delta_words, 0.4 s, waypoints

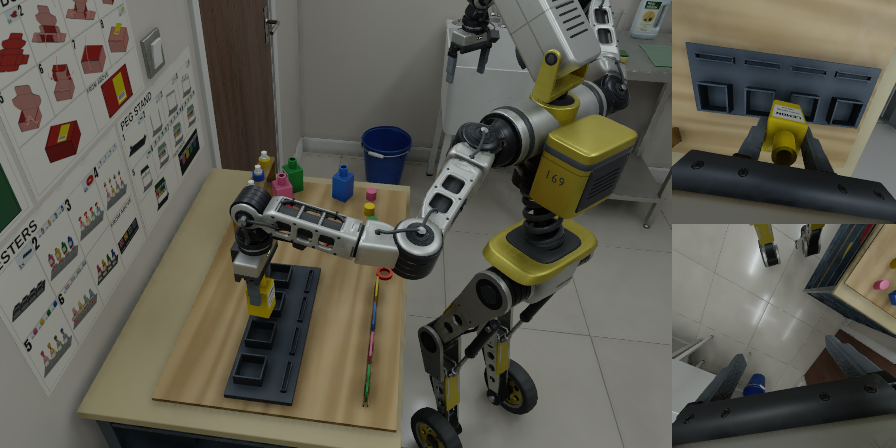R 373 604 1388, 0 100 0, -82 0 -57, 110. L -134 772 719, 0 100 0, -23 0 -97, 44. Base. Camera 899, 1 64 77, 100 -2 0

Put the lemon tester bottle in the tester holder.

R right 0 L down 11 near 37 ccw 6 close 8 B500500500
